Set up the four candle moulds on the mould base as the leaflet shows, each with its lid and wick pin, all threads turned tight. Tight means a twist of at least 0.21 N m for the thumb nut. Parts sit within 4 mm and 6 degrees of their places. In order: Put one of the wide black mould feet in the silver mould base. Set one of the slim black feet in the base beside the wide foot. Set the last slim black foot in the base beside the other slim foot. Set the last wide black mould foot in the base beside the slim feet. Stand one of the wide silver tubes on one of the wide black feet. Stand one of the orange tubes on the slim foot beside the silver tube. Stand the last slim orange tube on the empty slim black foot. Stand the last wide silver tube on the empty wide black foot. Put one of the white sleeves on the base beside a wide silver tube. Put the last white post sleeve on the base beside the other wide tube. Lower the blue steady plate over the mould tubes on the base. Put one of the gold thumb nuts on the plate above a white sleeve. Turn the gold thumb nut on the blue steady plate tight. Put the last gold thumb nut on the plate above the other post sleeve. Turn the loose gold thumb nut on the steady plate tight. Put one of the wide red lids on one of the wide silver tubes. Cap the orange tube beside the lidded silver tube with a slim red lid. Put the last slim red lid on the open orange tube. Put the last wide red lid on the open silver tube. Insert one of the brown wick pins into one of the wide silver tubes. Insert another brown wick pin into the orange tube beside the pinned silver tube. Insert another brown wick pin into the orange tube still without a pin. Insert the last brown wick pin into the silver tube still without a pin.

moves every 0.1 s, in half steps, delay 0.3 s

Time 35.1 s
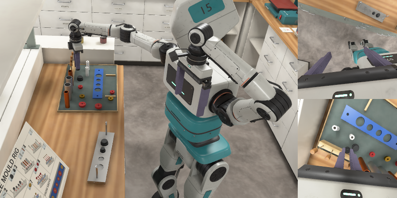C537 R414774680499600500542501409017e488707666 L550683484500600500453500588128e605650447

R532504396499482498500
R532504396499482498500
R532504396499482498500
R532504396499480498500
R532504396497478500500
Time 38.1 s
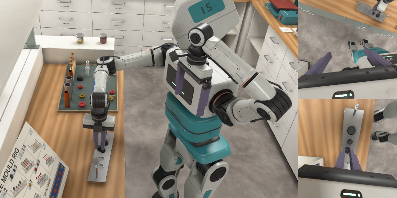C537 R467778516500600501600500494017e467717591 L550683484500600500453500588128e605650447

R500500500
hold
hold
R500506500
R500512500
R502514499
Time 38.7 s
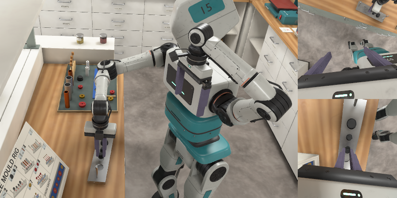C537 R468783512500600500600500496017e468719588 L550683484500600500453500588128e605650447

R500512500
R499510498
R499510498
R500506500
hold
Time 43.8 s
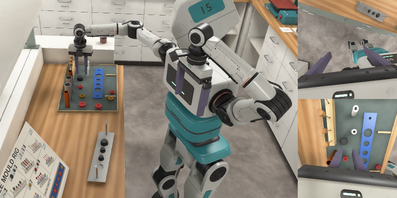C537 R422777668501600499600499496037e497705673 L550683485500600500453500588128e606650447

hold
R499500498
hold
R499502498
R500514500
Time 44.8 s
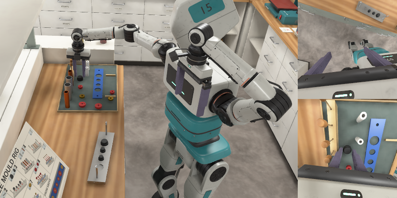C537 R418786673500600500600500496037e493708670 L550683484500600500453500588128e605650447

hold
hold
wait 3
R507482487
R518462471
R532456447
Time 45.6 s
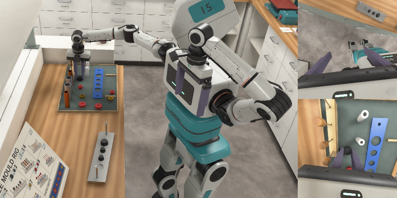C537 R418788673500600500600500496028e492709669 L550683484500600500453500588128e605650447

R544462424
R549468410
R549474407
R550478405
R547480402
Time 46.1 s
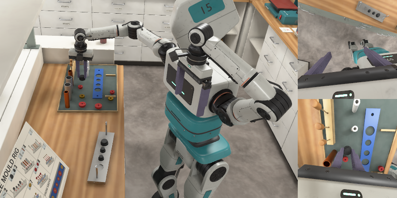C537 R425780661499600501600501497028e499705674 L550683484500600500453500588128e605650447

R545480398
R545482398
R542482398
R540482399
R537482399
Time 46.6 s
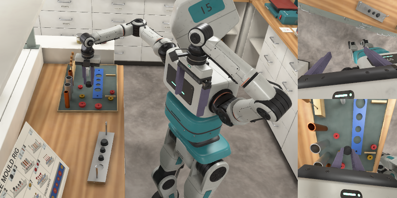C537 R438773635499600501600501496028e501703676 L550683484500600500453500588128e605650447

R536482397
R535482396e444520452
R533482397e442514446
R531482397e440516438
R529482395e440520428
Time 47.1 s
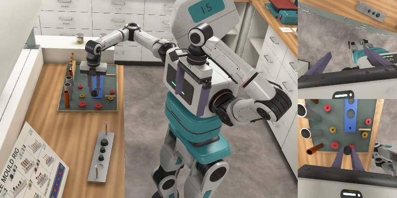C537 R449768607499600500600501496028e492708669 L550683484500600500453500588128e605650447

R526482395
R524484395
R522484393e450492404
R521482394e457472404
R518480394e466468405
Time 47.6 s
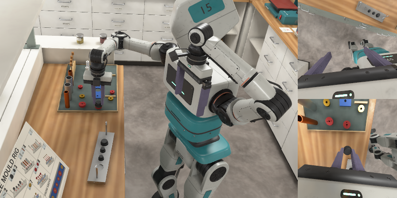C537 R458763579500600500600500496028e475712649 L550683485500600500453500588128e605650447

R517482392e473468401
R514484392e480464401
R512486393
R511490392
R510498390
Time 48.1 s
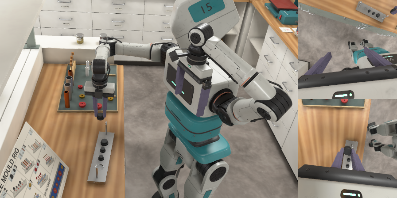C537 R464758549500600501600500496028e464707622 L550683485500600500453500588128e606650447

R507512393
R505528397
R502552409
R499572422
R498584446
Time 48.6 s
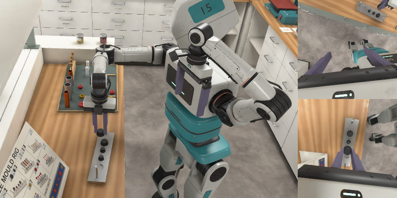C537 R467757519500600501600500496028e465703593 L550683484500600500453500588128e605650447

R500586467
R499572486
R499552496
R500526500
hold
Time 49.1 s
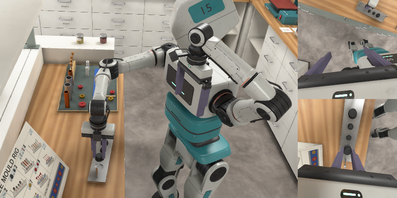C537 R468776501500600501600500496028e471711575 L550683484500600500453500588128e605650447

hold
hold
R500506500
R500512500
R500514500
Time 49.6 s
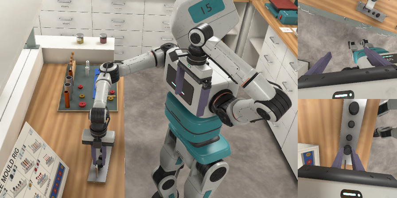C537 R468783500500600500600500496028e472714575 L550683484500600500453500588128e605650447

R500512500
R500512500
R500510500
R500506500
hold
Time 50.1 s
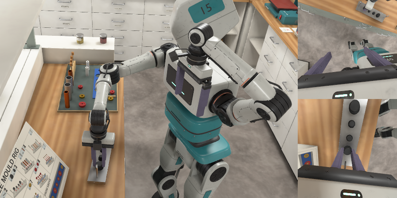C537 R468786500500600500600500496028e472715575 L550683484500600500453500588128e605650447

hold
R500502500500500500516
hold
hold
hold
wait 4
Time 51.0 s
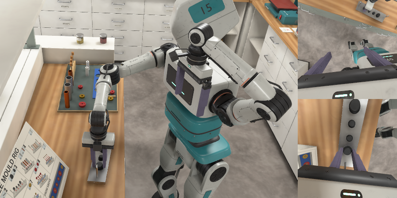C537 R468787500500600500600500496044e472716575 L550683484500600500453500588128e605650447

R497478505
R492456516
R482452542
R469460568
R462468584
R460472591
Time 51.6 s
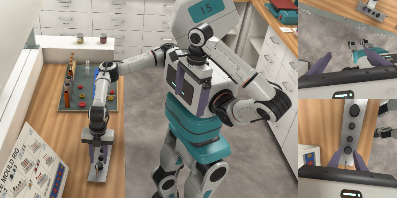C537 R466781503500600500600500497044e471714577 L550683484500600500453500588128e605650447

R458476592
R458478592502500499506
R459480593
R459482593
R458482592
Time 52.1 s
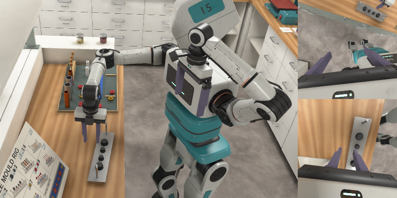C537 R455773526499600499600500496044e464710599 L550683484500600500453500588128e605650447

R458482592
R458482592
R459482593
R458482595
R456482593
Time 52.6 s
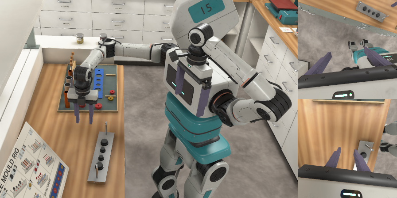C537 R444768552500600500600500496050e464708622 L550683484500600500453500588128e605650447

R458482592
R458482592
R458482592
R459482593
R458484595
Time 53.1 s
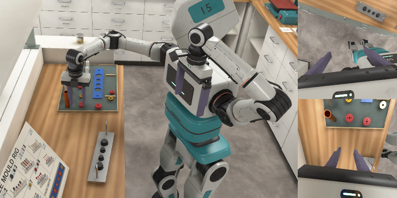C537 R430762580500600500600500496050e471705643 L550683484500600500453500588128e605650447

R456488593e519490534
R456492593e520490525
R458496592e516494520
R462506584
R467516572
